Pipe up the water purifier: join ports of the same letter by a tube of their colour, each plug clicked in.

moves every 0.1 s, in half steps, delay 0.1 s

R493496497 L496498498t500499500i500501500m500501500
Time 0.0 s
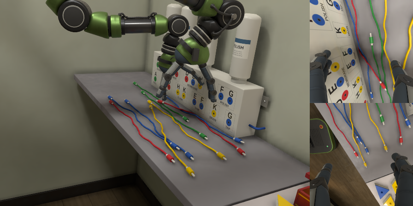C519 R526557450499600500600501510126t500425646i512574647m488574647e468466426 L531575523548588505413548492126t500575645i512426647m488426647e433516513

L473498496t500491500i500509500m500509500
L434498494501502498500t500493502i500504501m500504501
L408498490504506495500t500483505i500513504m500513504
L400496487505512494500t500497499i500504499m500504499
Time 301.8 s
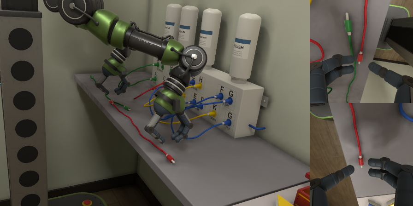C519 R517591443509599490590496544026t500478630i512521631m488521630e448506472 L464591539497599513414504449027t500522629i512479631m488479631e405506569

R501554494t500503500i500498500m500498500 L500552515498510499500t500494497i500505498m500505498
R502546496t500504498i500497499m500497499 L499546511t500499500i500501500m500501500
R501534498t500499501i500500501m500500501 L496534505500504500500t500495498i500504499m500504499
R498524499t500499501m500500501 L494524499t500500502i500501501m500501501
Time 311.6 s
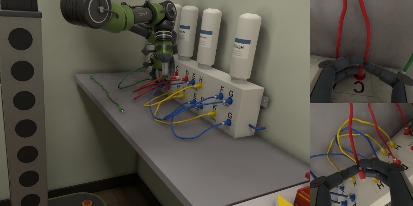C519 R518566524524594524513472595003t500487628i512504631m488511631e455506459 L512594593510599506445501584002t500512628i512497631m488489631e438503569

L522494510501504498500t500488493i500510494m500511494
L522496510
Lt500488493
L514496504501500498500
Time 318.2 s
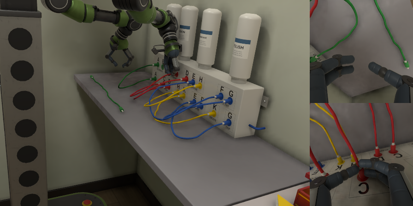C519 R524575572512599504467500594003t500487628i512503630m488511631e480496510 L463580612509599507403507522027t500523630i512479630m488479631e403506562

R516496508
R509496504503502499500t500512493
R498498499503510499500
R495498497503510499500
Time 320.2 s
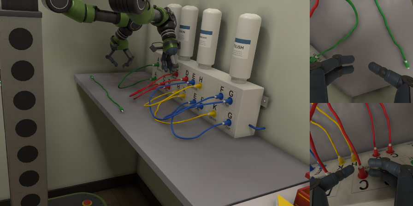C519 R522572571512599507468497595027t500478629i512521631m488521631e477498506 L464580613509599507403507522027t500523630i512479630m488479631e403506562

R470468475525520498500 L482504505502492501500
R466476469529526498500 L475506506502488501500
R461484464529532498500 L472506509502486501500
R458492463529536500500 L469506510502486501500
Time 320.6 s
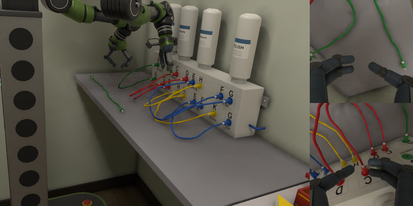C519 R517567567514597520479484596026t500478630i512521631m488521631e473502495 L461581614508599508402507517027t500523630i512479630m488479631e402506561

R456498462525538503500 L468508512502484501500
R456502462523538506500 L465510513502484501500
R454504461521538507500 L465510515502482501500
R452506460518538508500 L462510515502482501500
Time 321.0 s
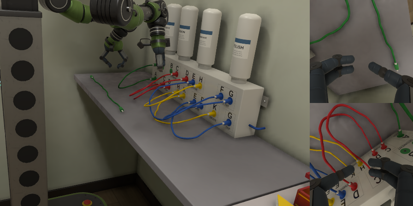C519 R510567561518594530500469595026t500478630i512521631m488521631e468506483 L456583616507599509401506508027t500523630i512479630m488479631e402506560

R449508459515540507500 L462510515501480503500
R449512457512542503500 L460510515501480503500
R447514458508546502500 L459510516502480501500
R447518458506546501500 L459510516502480501500
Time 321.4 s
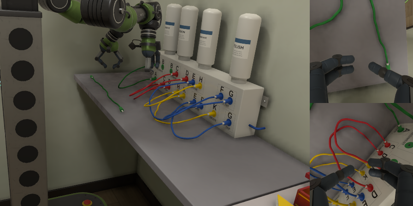C519 R502568555523592533523462590026t500478630i512521631m488521631e464507472 L449584619505599510400505497027t500523630i512479630m488479631e402506558

R445520457502548501500 L459512516502480501500
R445524457499548502500 L459512516501480503500
R447528458494546504500 L459512516501480503500
R450530459490544507500 L461510517502480501500
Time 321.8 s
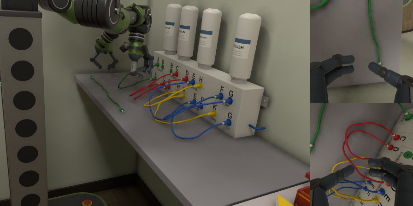C519 R493572548531591527547461579026t500478630i512521631m488521631e461507465 L443587622503599511401505485027t500523630i512479630m488479631e402506557

R452536460486544511500 L462510515502480501500
R453538463484542515500 L463510514502482501500
R457542465484542519500 L463510514501482503500
R458544467484540521500 L465508515501482503500
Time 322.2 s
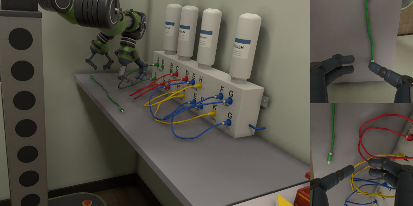C519 R486578541530595512567470568026t500478630i512521631m488521631e461507463 L436588625501599512403505475027t500523630i512479630m488479631e403506556

R459546465485540524500 L466508515501482503500
R459546465485538524500 L467508514502484501500
R461544469487536523500 L470508513502486501500
R466538473489532519500 L473506512502486501500
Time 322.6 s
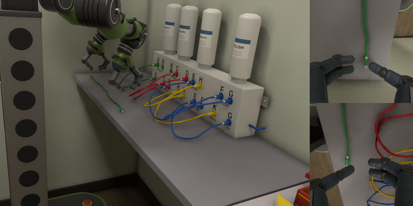C519 R479586535519598497584486552026t500478630i512521631m488521631e461507465 L431590627499599513406504465027t500523630i512479630m488479631e405506556

R475530477492524516500 L479504508
R482520483495518511500 L484504506500492500500
R490512489
L494500499
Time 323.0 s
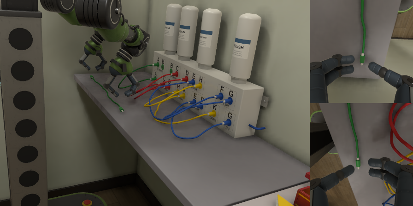C519 R474591532510599490591495540026t500478630i512521631m488521631e462507466 L427591629498599513409504460027t500523630i512479630m488479631e406506557

R497502497499502502500
hold
hold
hold
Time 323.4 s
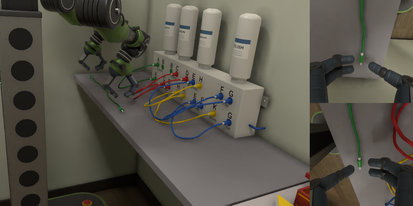C519 R474591531508599489592496539026t500478630i512521631m488521631e462507466 L427591629498599513409504459027t500523630i512479630m488479631e406506557

R499518493502504501500t500501500i500499500m500499500 L499520502t500498499i500501500m500501500
R500538487502508501500t500506497i500496498m500496498 L498540504t500494497i500504499m500504499
R499550484502508501500t500502499i500498499m500498499 L498550504499498502500t500497499i500501500m500502500
R500548487502506501500t500507497i500495498m500494498 L498548504t500493497i500505498m500505498
R499540493t500501500i500499500m500499500 L499540502t500499501i500501500m500501500
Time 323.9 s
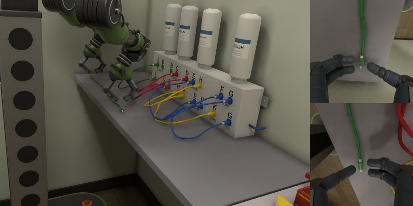C519 R474596530508599490593497536021t500481628i512519629m488519630e462507466 L427596629498599512409503459021t500519628i512481630m488481630e407506559

R500534496t500505498i500496499m500496499 L498534499t500495498i500505498m500505498
R499526497t500497502i500501501m500501501 L498526499t500503502i500500501m500499501
R499518497 L498518499m500499501
R498510499
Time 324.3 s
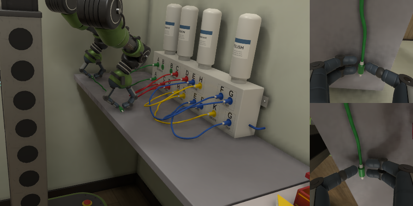C519 R474602529507599490594497535015t500484627i512516629m488516629e462507468 L427603630497599512409503458014t500515627i512484629m488484629e409507562

Ri500501501
hold
Rt500502502i500497501m500496501 Lt500498501i500504500m500504500
Rt500503502i500496501 L499504497t500497501m500505500
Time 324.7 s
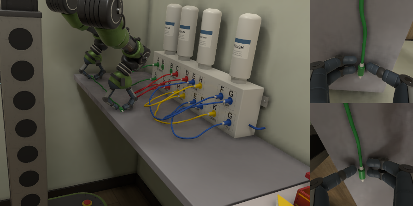C519 R474603529507599490594497535018t500482628i512518630m488518630e462507469 L427603630497599512409503458018t500517628i512483630m488482630e409507563

Ri500495500m500495500
Rt500504501i500495500m500495500 Lt500497501i500504500m500505500
R503504499t500504501i500495500m500495500 Lt500497501i500504500m500505500
Rt500504501i500495500m500498500 Lt500502502i500504501m500499500
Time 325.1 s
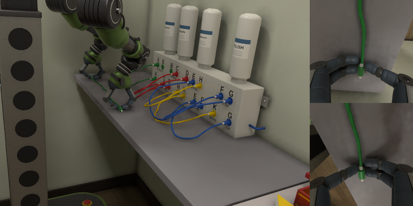C519 R474603529507599490594497535011t500486629i512513631m488513631e462507469 L426603630497599512409503458010t500514628i512487630m488487631e409507563

Rt500498501i500495500m500500499 Li500504501m500499500
Ri500495500 Li500504500
Ri500494499 Lt500502501i500505500
Ri500495500 Li500505500
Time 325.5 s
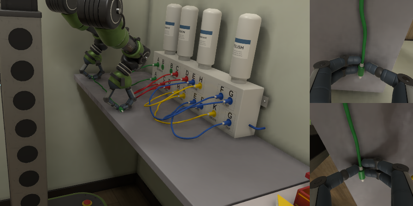C519 R474603529507599490594497535007t500487629i512508631m488513631e462507469 L427603630497599512409503458009t500514628i512491630m488486631e409507563

Ri500495500 Li500505500
Ri500495500 Li500505500
Ri500499500 Li500505500
Rt500505498i500496497m500496498 Lt500499500i500501499m500503499
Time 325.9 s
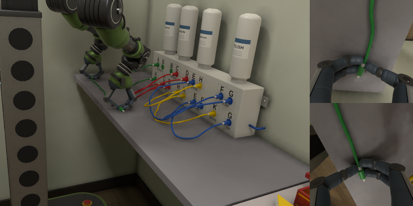C519 R474603529507599490594497535006t500486629i512504631m488513630e462507469 L427603630497599512409503458007t500515628i512496630m488486631e409507563

Rt500510494i500493495m500492496 Lt500494497i500504497m500507497
Rt500513492i500490494m500490495 Lt500489494i500507495m500510495
Ri500491494 Lt500488493i500509494m500510494
Li500508495
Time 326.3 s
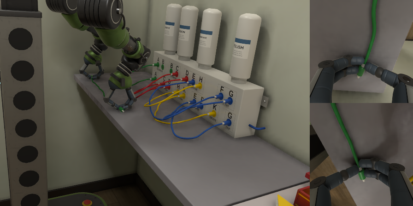C519 R474604529507599490594497535003t500487628i512504630m488511630e462507469 L427604630497599512409503458005t500514628i512497630m488488630e409507563

hold
Lm500509495
hold
R498500499 L499500497
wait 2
R498496499 L499496497
R498480499t500507496i500494497m500494497 L499480497
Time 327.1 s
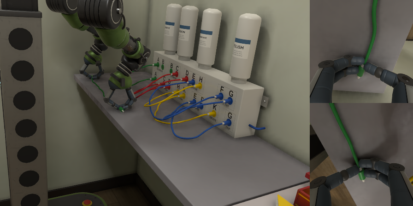C519 R474604529507599490594497535002t500488627i512503629m488511630e462507469 L427604630497599512409503458003t500513627i512497629m488489630e409507563

R498462499t500505498i500495498m500495498 L500462496t500491496i500507497m500508496
R498456499t500504499i500496499m500496499 L500456496t500494497i500505498m500506497
R498462499i500496498m500496498 L500462496
R498476499 L499476497t500493497i500506497m500507497
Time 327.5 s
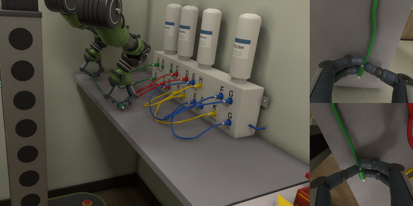C519 R474599530507599490594497535003t500487628i512504630m488511630e462507467 L427599629497599512409503458003t500513627i512497629m488489630e408507561

L499488497
hold
hold
Lt500492496
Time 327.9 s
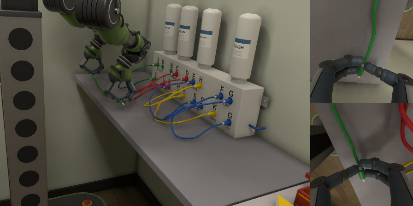C519 R474596529507599490594497535003t500487628i512504631m488511630e461507466 L427596629497599512409503458003t500513628i512497630m488489631e408506559

hold
R507486494502496496500 L509478495502508496500
R523458489503486488500 L526442488503518493500
R539434483507478481500 L542410480504528491500
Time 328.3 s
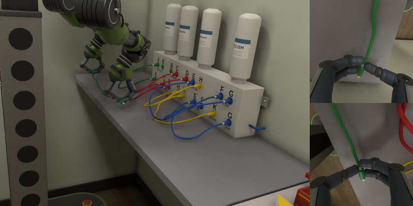C519 R475595529508599491593496536003t500487628i512504631m488511630e461507465 L428595629499599513408504460003t500513628i512497630m488489631e407506559

R545420479509474476500 L551394475505534489500
R548416478513472473500t500506497i500495497m500495498 L555396472503538488500t500491495i500507496m500509496
R545416479517470473500t500507496i500494496m500494497 L555408472502538490500t500490494i500508495m500510495
R546422482516470474500t500508495i500493495m500493496 L557428471502538492500t500489493i500509494m500511494
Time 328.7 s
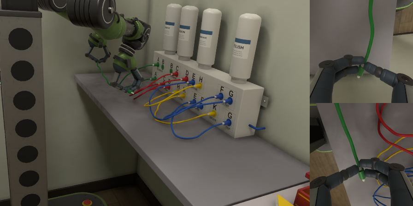C519 R483582527522598499585481549003t500487628i512504631m488511630e459506458 L436578626507599515403510479003t500513628i512497630m488489631e402505552

R546432482515470476500t500510494i500492495m500492496 L561448473500538496500
R549446485512470479500t500511493i500491494m500491495 L566466471499538497500
R549460485509468480500t500512493i500490494m500490495 L572478469500540500500t500490494i500508495m500509495
R550474488506468483500t500508495i500493496m500493496 L576486465500542500500t500492496i500506496m500507496
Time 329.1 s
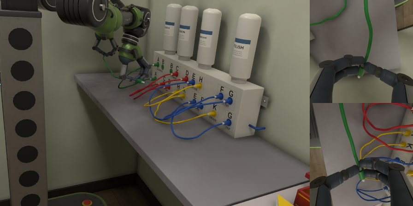C519 R491571524533594513572466560002t500488628i512504630m488511630e455504449 L447570621512598513401512500002t500513628i512497630m488489631e398505552

R550484488501468487500t500504498i500495498m500496498 L578492461501544503500
R551490490498468490500 L580494460501544503500
R550494492497468492500 L583494459502546505500
R549494494498466495500 L584496457502546505500
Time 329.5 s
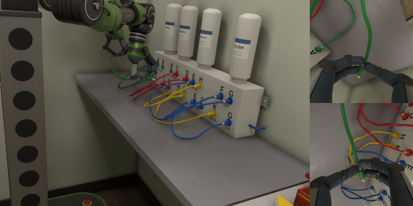C519 R499568523536591520557461572003t500487628i512504631m488511630e452504447 L460568615513599510404510525003t500513628i512497630m488489631e397505557

R546496495497466497500 L586496456503544508500
R544496496496466498500 L588496453503544508500
R543496498494466499500 L589494451504544506500
R542494500491466500500 L591496447504544506500
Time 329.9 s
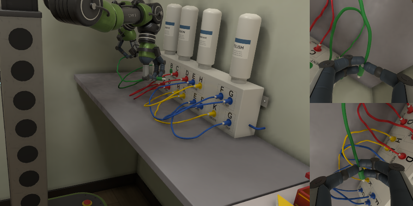C519 R507568523533591526541461582003t500487628i512504631m488511630e451504449 L475568608511599509413505549003t500513628i512497630m488489631e403506563

R541494501488466501500 L592500448505544504500
R538494504487468500500 L592508448503544503500
R533494504485470500500 L586516452502542501500
R528494506487474499500 L575524457502536501500i500507496
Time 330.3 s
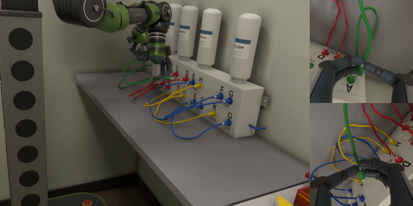C519 R514567523527593526525467591003t500487628i512504631m488511630e452505454 L491568600510599509428501570003t500513628i512497630m488489631e412507567

R521496503489478499500 L562528467500528500500
R513496501494486499500 L543528478500518500500t500490494i500508495m500509495
R506498501 L525524489t500492496i500507496m500507496
L511516496
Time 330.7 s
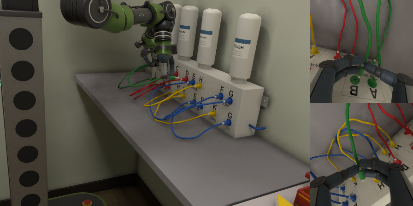C519 R518567524524594524514472595003t500487628i512504631m488511630e454506458 L501573595511599508440500580003t500513628i512497630m488489631e420506568

L503508499
hold
hold
hold
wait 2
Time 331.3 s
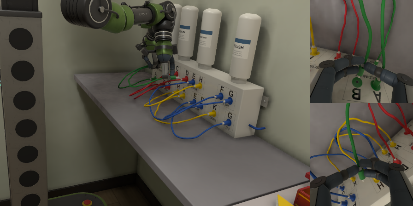C519 R518567524525594524513472595003t500487628i512504631m488511630e455506459 L502575594511599508440500580003t500513628i512498630m488489631e421506568

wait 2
R498498499500498500500 L506498507
L513498510498502499500
L518498513
L517500510
L515502507
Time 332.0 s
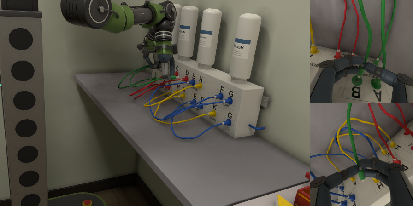C519 R518566524524594524513472595003t500487628i512504631m488511630e455506459 L503575596511599507441501580003t500513628i512498630m488489631e423506568

L511504505
L511504505
L513500506
L515498507
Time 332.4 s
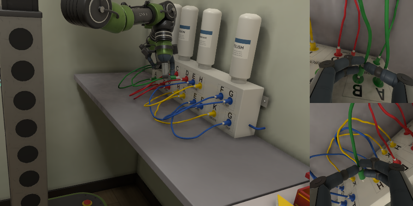C519 R518566524524594524513472595003t500487628i512504631m488511630e455506459 L506575597511599507441501581003t500513628i512498630m488489631e425506569

L516498508
L519496511t500491495m500508496
L525494514t500490494i500508495m500509495
L525494512t500489493i500509494m500510494
